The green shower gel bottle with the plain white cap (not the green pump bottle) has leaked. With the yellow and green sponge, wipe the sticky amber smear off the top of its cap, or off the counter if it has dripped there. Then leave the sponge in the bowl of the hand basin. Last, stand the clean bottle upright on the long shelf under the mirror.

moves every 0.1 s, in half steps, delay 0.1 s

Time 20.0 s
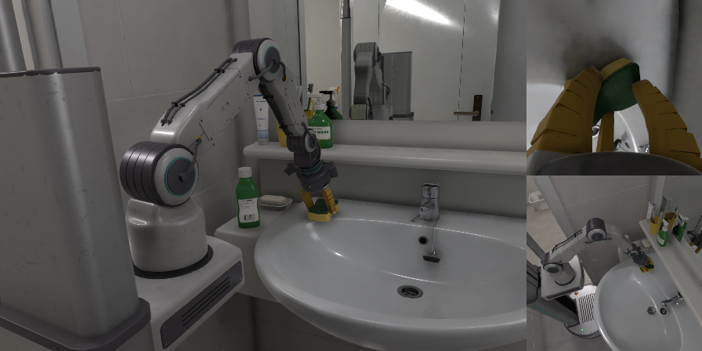C515 R539605533528589536542455579047e496499477

hold
hold
R500498500500500500529
hold
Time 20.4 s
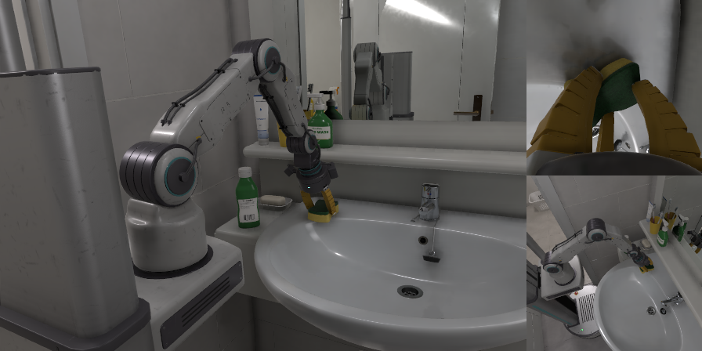C515 R539605532528589536542455579047e497499477

hold
hold
hold
hold
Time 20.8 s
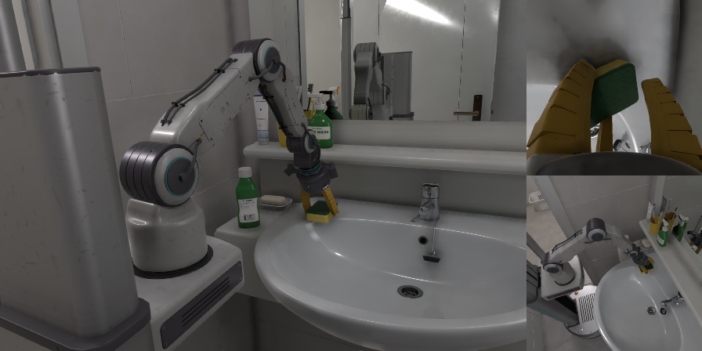C515 R539605532528589536542455579073e497499477

R501498498
R501488498
R499470497500500500505
R493444495
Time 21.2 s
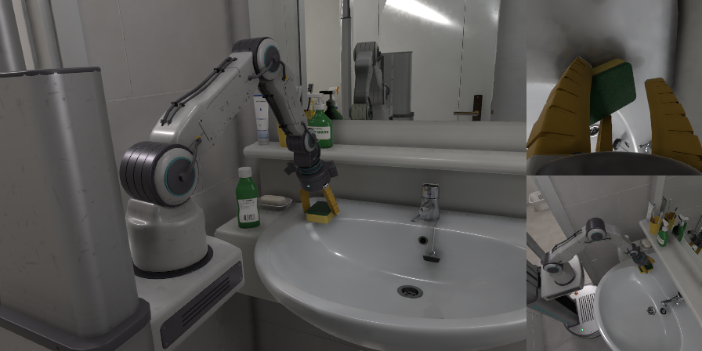C515 R539603532528589536542455579076e496498477

R484424490503498499506
R466422476503496497500
R444430460506496496500
R429438448508494496500
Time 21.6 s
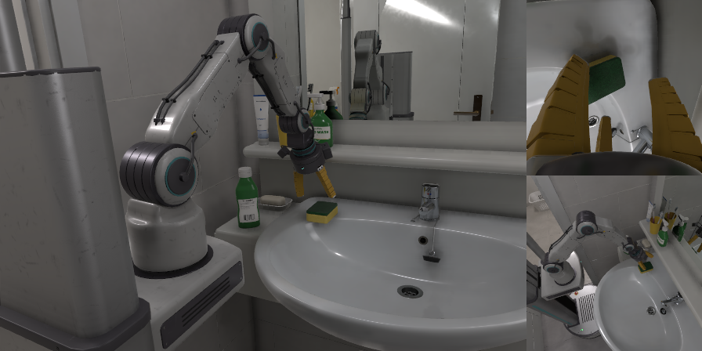C515 R533589529528588538539453579083e491487471

R422444445508494494500
R418450450508492494500
R412452461510490495500
R405456486511486498500
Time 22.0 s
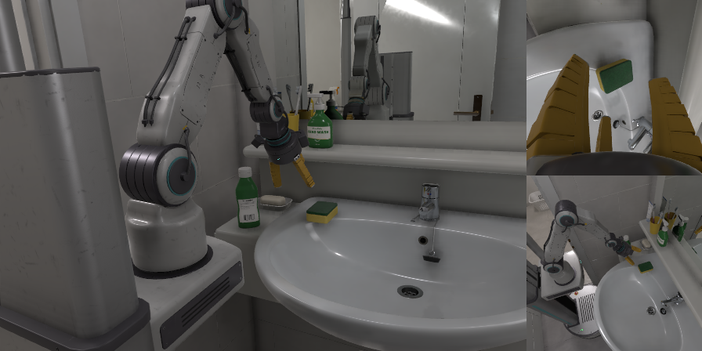C515 R516577518530584545533446577083e479473459

R399464511511482499500
R401474540512482502500
R408482559511482504497
R413486567511484506500
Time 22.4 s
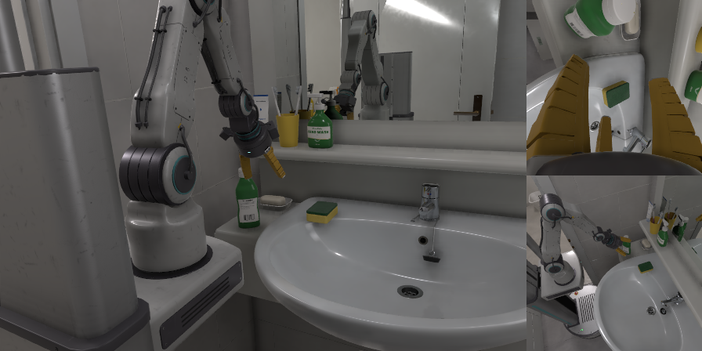C515 R496569521525579556524439576083e468466453

R420490565509486505500
R441494549507490505497
R462496531505494504500
R480498514
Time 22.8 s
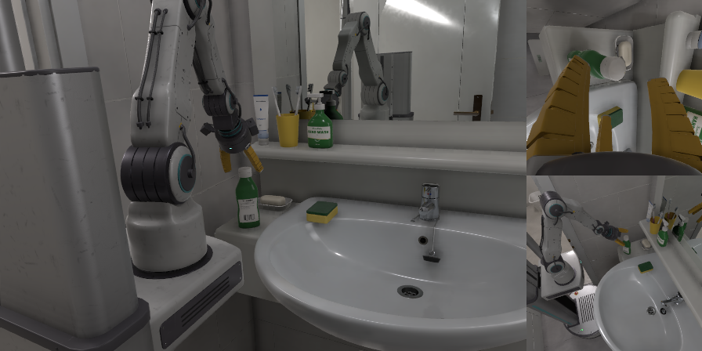C515 R483567532517577562519436574080e462467456

R492500506502498501500
hold
R500500500
R502500501500500500495
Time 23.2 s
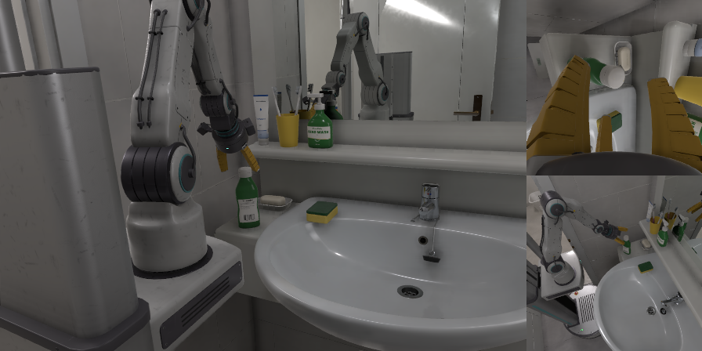C515 R481567534516576563518435574080e462467457

R504508506
R506516513500500500484
R507526522
R508534526500500500481
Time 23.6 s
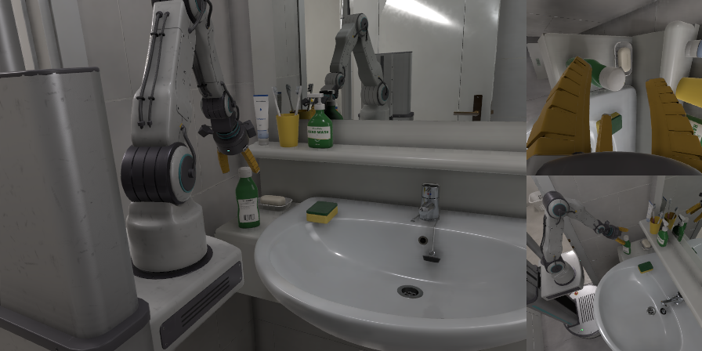C515 R481570536516576563518435574074e462469459

R509536529
R508532526500500500494
R508526520
R506518515
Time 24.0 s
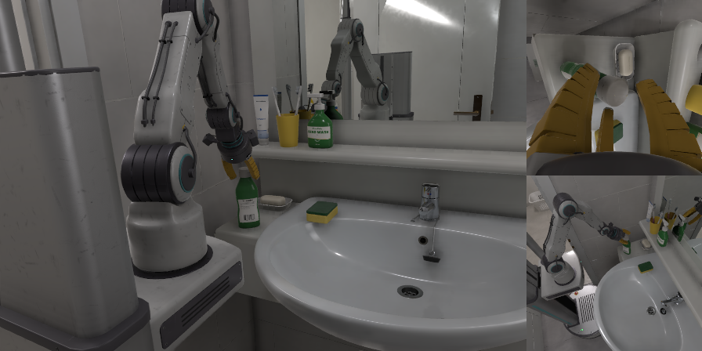C515 R483577542516576563518435574057e464474468

R504508508
hold
hold
R503500499500500500467
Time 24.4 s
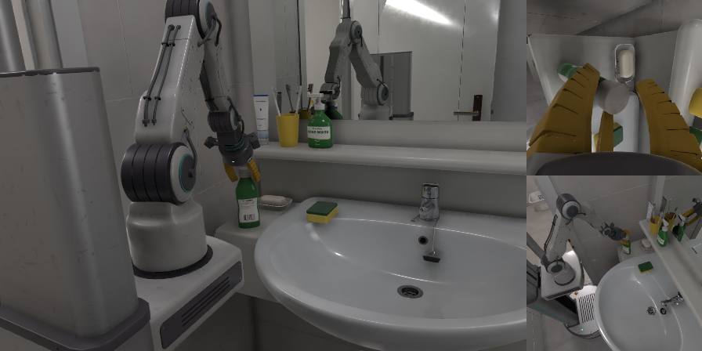C515 R483579543516576563518435574057e465476470

hold
hold
hold
hold
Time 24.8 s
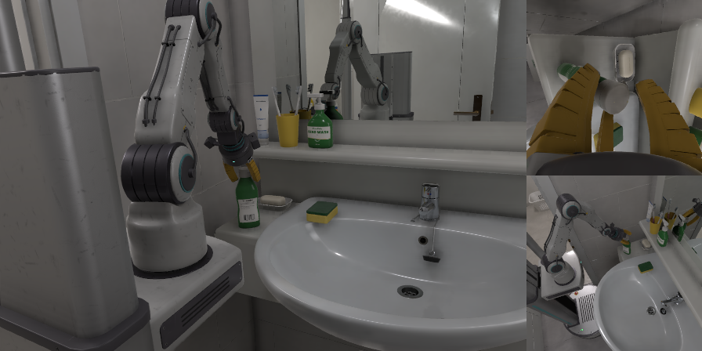C515 R483579543516576563518435574054e465476470

hold
hold
hold
hold
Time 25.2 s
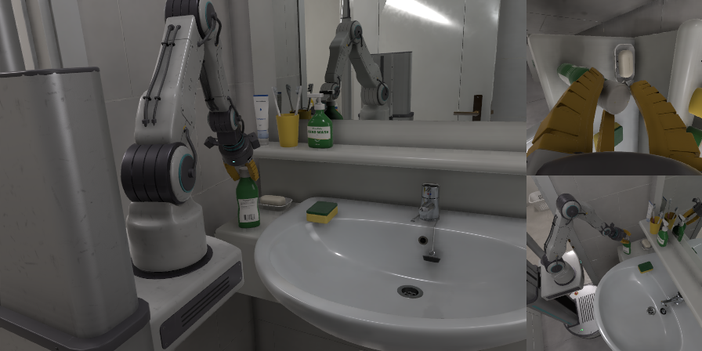C515 R483579543516576563518435574042e465476470

hold
hold
hold
R500492500
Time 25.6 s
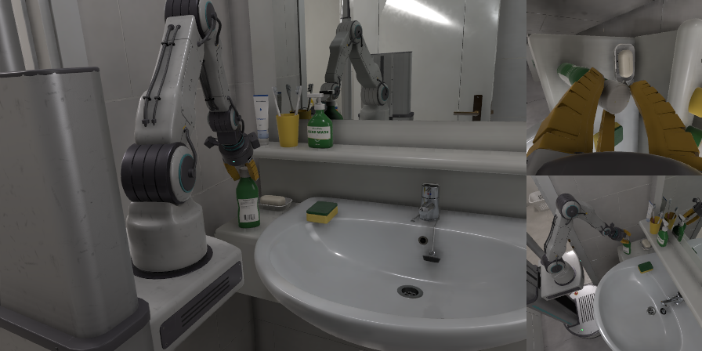C515 R483579543516576563518435574041e465476470

R499482502
R499474516
R495478528502498501500
R493484540502496501500
